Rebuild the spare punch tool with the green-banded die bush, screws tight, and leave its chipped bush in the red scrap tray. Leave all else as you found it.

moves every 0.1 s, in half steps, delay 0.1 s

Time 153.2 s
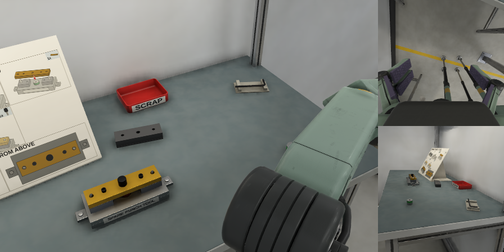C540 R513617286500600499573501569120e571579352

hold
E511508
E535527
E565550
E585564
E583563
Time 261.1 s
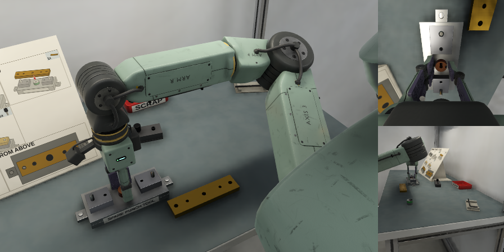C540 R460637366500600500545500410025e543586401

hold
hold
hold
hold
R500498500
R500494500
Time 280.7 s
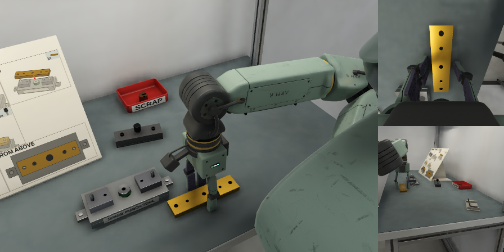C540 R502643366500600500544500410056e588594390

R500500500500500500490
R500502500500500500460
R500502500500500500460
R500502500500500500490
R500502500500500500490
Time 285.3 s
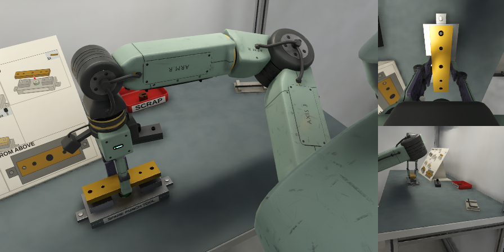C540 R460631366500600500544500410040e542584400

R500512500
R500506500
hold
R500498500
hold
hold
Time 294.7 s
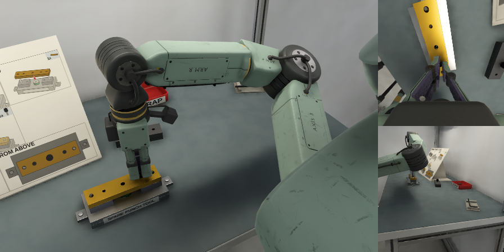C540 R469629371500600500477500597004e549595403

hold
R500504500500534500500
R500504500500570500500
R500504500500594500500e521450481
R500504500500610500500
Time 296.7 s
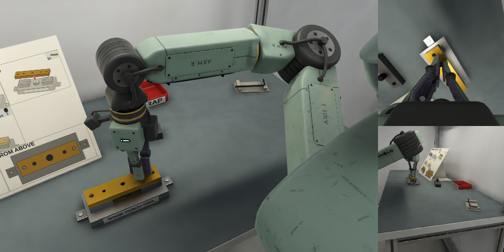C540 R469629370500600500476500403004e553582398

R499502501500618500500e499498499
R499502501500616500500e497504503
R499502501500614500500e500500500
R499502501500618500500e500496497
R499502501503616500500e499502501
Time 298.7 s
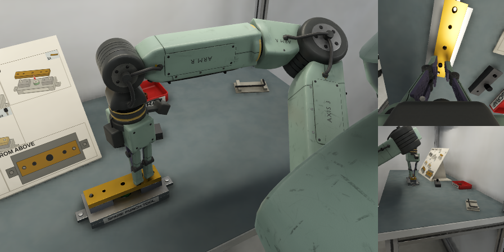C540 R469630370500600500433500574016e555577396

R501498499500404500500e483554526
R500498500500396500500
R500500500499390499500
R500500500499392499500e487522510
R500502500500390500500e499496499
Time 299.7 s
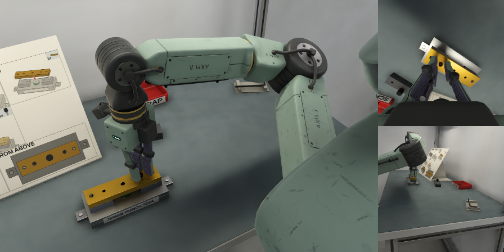C540 R469629370500600500457500410016e550590402

R501500501500390500500e499504501
R503500500500392500500e500502500
R500500500500390500500e504490496
R500500500500390500500e499498499
R500500500499392499500e500500500
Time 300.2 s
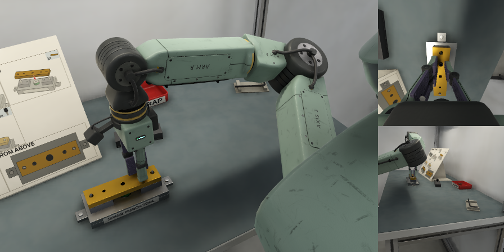C540 R469629370500600500555500417016e551590402

R500502500499388499500e500500500
R501500501500392500500e499504501
R501500501500392500500e500500500
R499500501500392500500e496504501
R499500501500390500500e497502500
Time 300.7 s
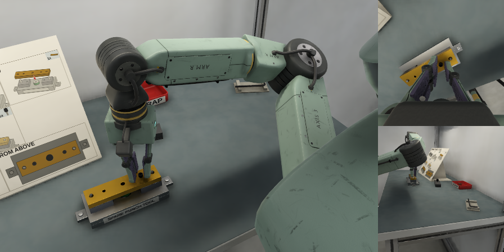C540 R469629370500600500600500505016e551591402

R500500500500390500500e504490496
R500502500500398500500e501498499
R500502500500412500500e499504501
R500504500500438500500e503494497
R500502500500474500500
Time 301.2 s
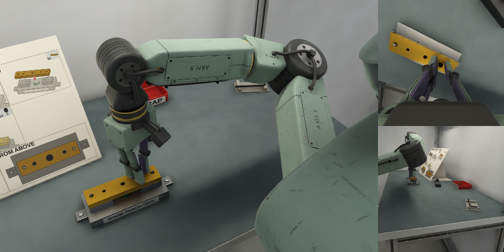C540 R469630370500600500557500582016e551591402

R500500500500494500484
hold
hold
hold
R499500499500500500500
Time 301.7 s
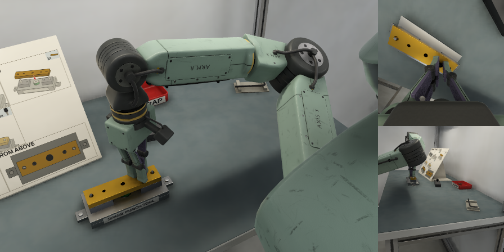C540 R469630370500600500552500586005e551590402

hold
R499500499500518500500
R500500500500548500500
R500500500500578500500e518456481
R500500500501598501500e517458480
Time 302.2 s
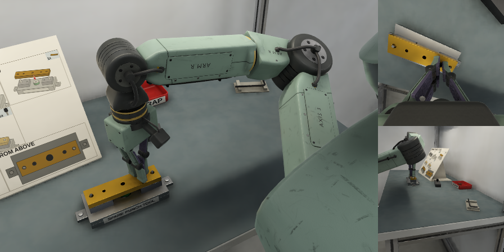C540 R469630370500600500571500571004e552588401

R499500499501608501500e508476489
R499500499500610500500e501498499
R499500499500612500500e497506503
R499500499501610501500e500500500
R499500499501610501500e499500501
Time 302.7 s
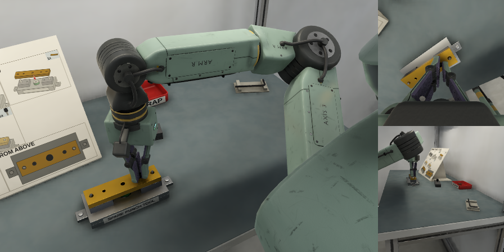C540 R469630370500600500594500466004e554582398

R497500500501612501500e497506503
R497500500501612501500e499502501
R497500500501612501500e500500500
R497500500501610501500e503498500
R497500500500614500500e500494497
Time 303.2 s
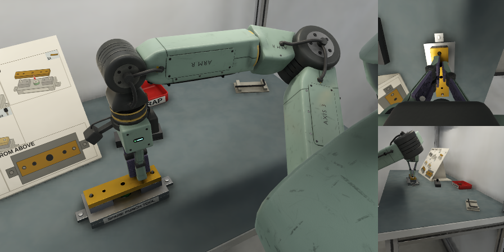C540 R469630370500600500528500404004e554583398

R499500501500610500500e500498500
R499500501501612501500e497506503
R499500501501610501500e500500500
R499500501501610501500e501498499
R499500501500610500500e497506503
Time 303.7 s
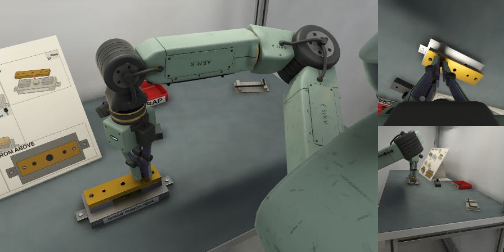C540 R469630370500600500423500436004e553582398

R499500501500612500500e497506503
R499500501501612501500e501496499
R499500501501612501500e501496499
R499500501500610500500e503488494
R500500500500610500500e501494496
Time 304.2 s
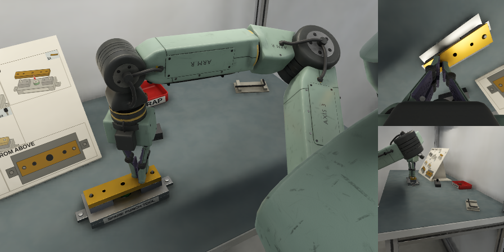C540 R469630370500600500403500524004e553582398

R500500500500606500500e507488493
R500500500500590500500
R500500500500562500500
R500500500500530500500
hold
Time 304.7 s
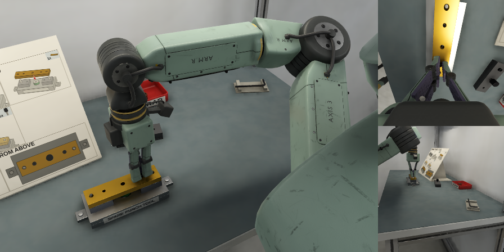C540 R469630371500600500450500586004e555576395

hold
R499500499500500500510
hold
hold
hold
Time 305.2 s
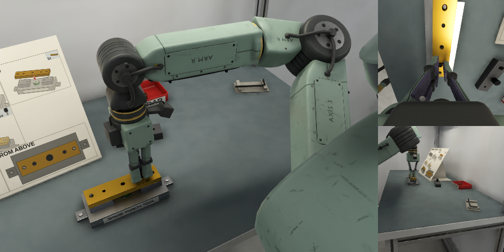C540 R469630370500600500450500587016e555576394

R501500501500494500500
R500498500500464500500e494524514
R501496499500432500500
R501496499500406500500
R500498500500390500500e479556527
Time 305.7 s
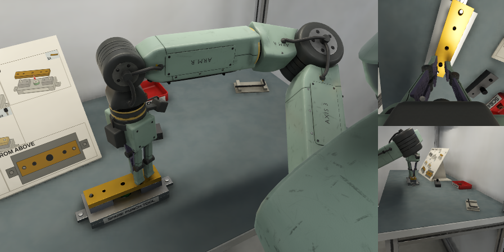C540 R469629370500600500423500563016e554580397

R499500499500384500500
R500502500500384500500e485532513
R501502499501382499500e494508503
R501500499501384499500e499502501
R500500500499382499500e501496499
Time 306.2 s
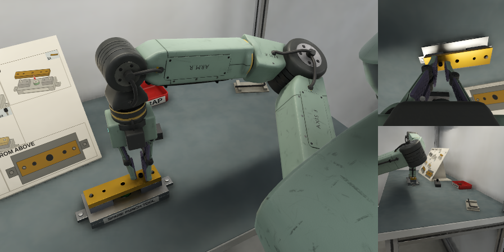C540 R469629370500600500408500461016e550591402

R500500500499380499500e503492497
R501500501500384500500e500500500
R501500501500382500500e503500500
R500500500500384500500e500502500
R500500500500382500500e497508503
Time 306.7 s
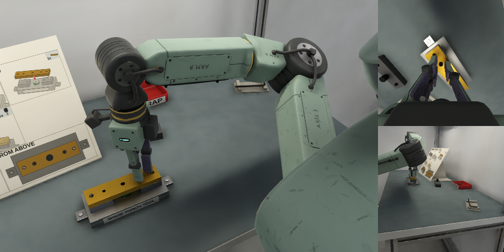C540 R469629370500600500494500400016e550590402

R500500500499380499500e500500500
R500500500499384499500e503492497
R500500500500384500500e500500500
R501500501500384500500e500500500
R501500501500380500500e503494497
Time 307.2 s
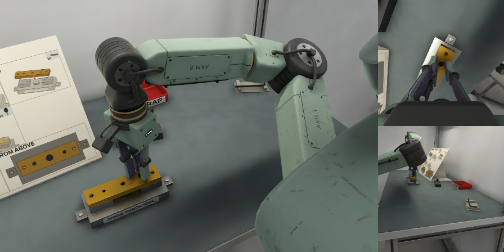C540 R469629370500600500592500460016e550591402

R500500500500382500500e496506501
R500500500499380499500e496506501
R499500501499380499500e500498500
R499500501500384500500e500498500
R500500500500384500500e500500500
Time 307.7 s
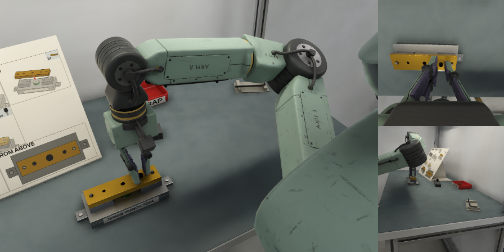C540 R469629370500600500583500556016e550591402

R500500500500382500500e503494497
R500500500500386500500e496506501
R500502500500396500500
R499506499500414500500
R499504499501452499500
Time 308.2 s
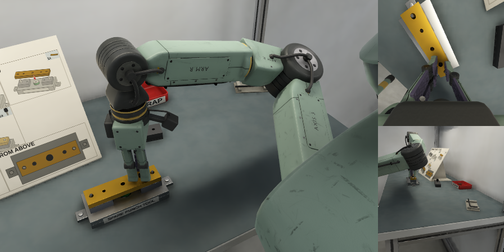C540 R469629370499600500495500600016e549594403

R500502500501482499500
hold
R500500500500502500484
hold
hold
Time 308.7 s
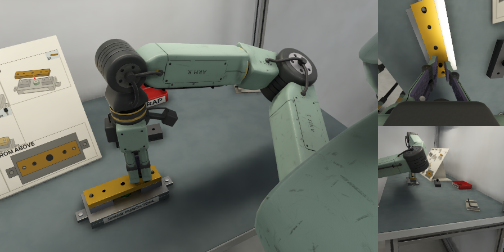C540 R469630370500600500481500598014e548597404

hold
hold
hold
hold
hold
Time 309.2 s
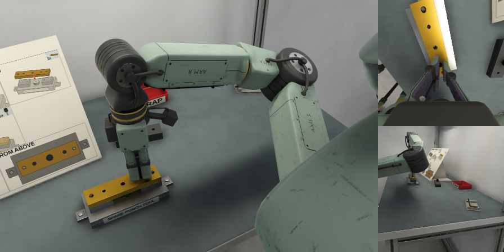C540 R469630371500600501481499598005e548597404

R500500500499530501500e508484494
R500500500499562501500
R500500500500588500500
R500500500500600500500e522448480
R500500500500604500500
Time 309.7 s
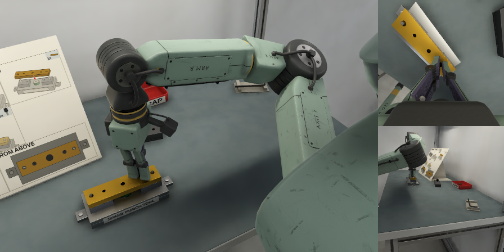C540 R469630371500600500531500595004e550591402

R500500500500606500500
R500500500501610501500e508476489
R499500499501610501500e499504501
R499500499501606501500e500500500
R499500499501606501500e501498499
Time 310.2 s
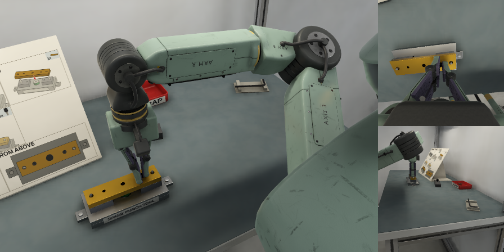C540 R469630370500600500597500524004e554583398

R499502499501606501500e499508504
R499502499500606500500e499502501
R497500500500610500500e500496500
R497500500501606501500e500498500
R499500501501592501500e500500500
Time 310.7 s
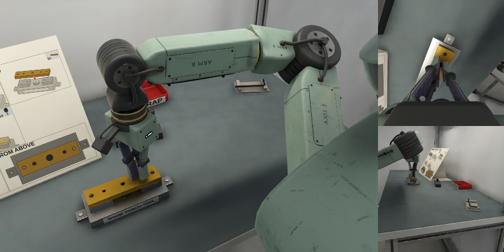C540 R469630370501600500572499430004e554582398

R499502501501576501500e500502500
R499500501500544500500
R499500501500516500500
hold
hold
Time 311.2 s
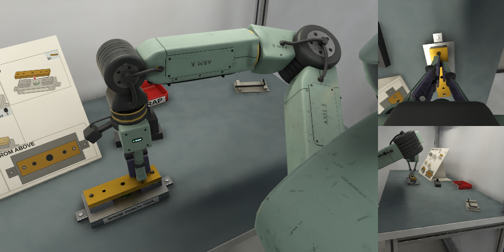C540 R469630370500600500533499406004e554582398

R499500501501498501510
hold
hold
R500502500
hold
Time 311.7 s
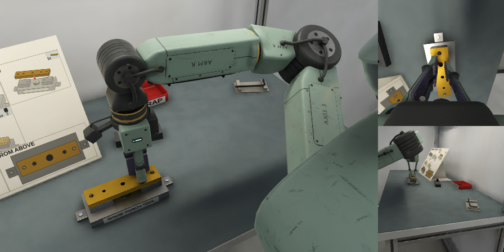C540 R469630370500600500534500406016e554582398

hold
R500498500500484500500
R500496500500454500500
R500494503499426499500
R500496503499406499500
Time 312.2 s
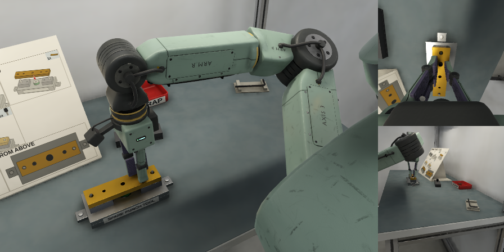C540 R469629370500600500554500416016e553584399

R500500500500396500500e487530513
R500502500500394500500e492516506
R500500500501392499500e499502501
R500500500500392500500e504490496
R500500500500394500500e501496499
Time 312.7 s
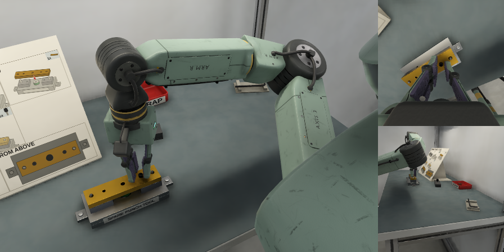C540 R469629370500600500600500509016e551590402

R501500501500392500500e501498499
R499500501500392500500e499498499
R500500500501392499500e496502501
R500500500501392499500e497498500
R500500500499394499500e494508503
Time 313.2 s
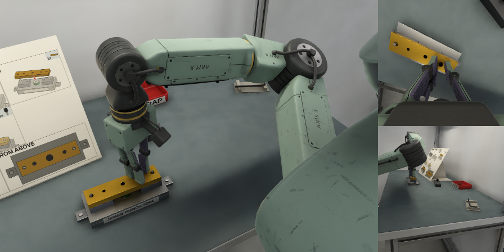C540 R469629370500600501554500584016e551591402

R500502500499400499500
R497506500500414500500
R497506500500442500500
R500502500500472500500
R500500500500494500484
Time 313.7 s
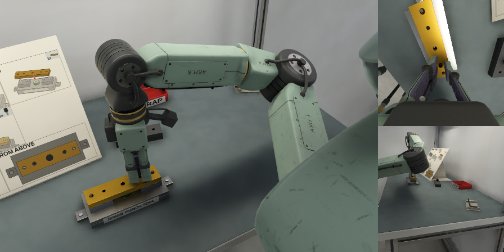C540 R469630370500600500482500598016e547598404

hold
R500500500
hold
hold
hold
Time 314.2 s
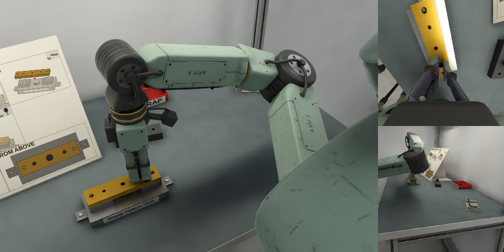C540 R469630371500600500482500598005e547598404

R499500499500516500500
R500500500500544500500e511474491
R500500500500574500500
R500500500500596500500
R500500500501604501500
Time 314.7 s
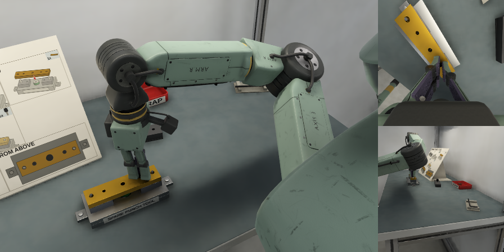C540 R469630371500600500522500597004e550593403

R500500500501606501500e524444476
R500500500501606501500e518454479
R500500500501606501500e507480490
R499500499500610500500e499500501
R499500499500608500500e499502501
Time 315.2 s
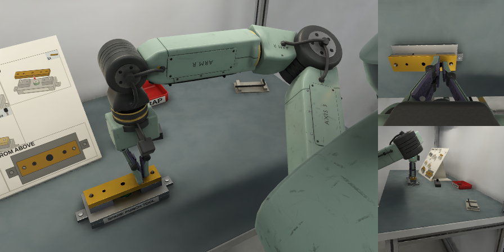C540 R469630370500600500594500533004e554582398

R499500499501606501500e500500500
R499500499501608501500e499504501
R499500499501606501500e499502501
R497500500500610500500e501496499
R497500500500600500500e499498499
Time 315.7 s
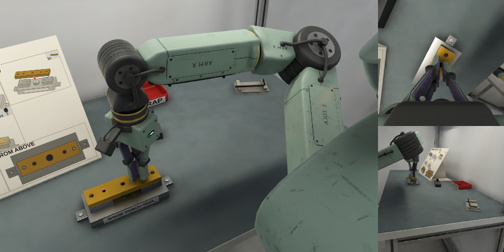C540 R469630370500600500578500438004e554583398

R497500500501588501500e500500500
R499500501501560501500
R499500501500526500500
hold
hold
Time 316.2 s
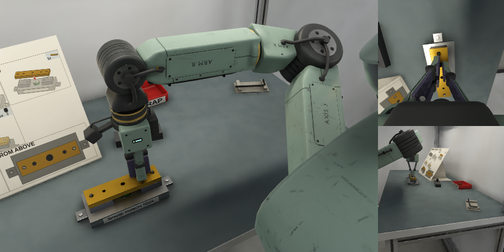C540 R469630370500600500533500406004e554581397

R499500501500498500510
hold
hold
hold
R501500499500494500500
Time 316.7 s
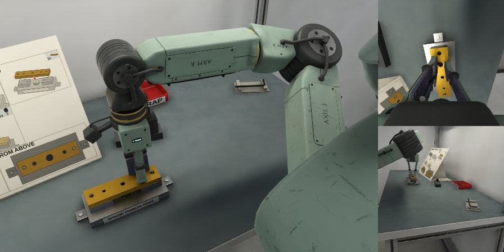C540 R469630370500600500533500406016e554581398

R500498500500470500500
R500494503500440500500
R500494503500416500500
R500498500500400500500
R500500500500394500500e489528511
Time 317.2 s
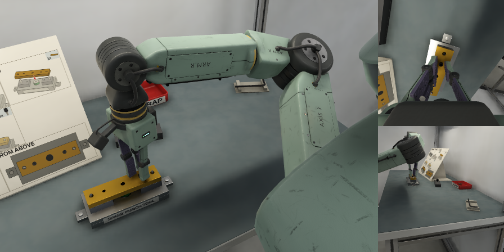C540 R469629370500600500581500442016e551590402

R500502500500394500500e497508503
R500500500500392500500e500500500
R500500500501392499500e499496499
R499500501501392499500e496502501
R500500500499392499500e500500500
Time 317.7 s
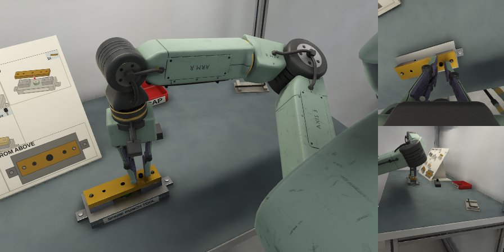C540 R469629370500600501596500528016e551591402

R500500500499392499500e504490496
R500500500500394500500e501498499
R500500500500392500500e501498499
R499502501500396500500e496510504
R499504501500406500500
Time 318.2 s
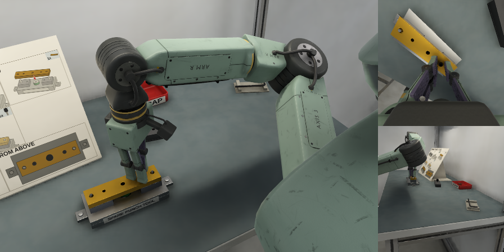C540 R469629370500600500527500596016e551591402

R500506500500424500500
R500504500501458499500
R499502499501486499484
hold
R500500500
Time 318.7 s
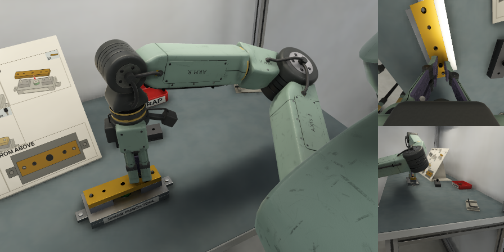C540 R469630370500600500481500598012e548596404

hold
hold
hold
R501500501500506500500
R501500501500530500500
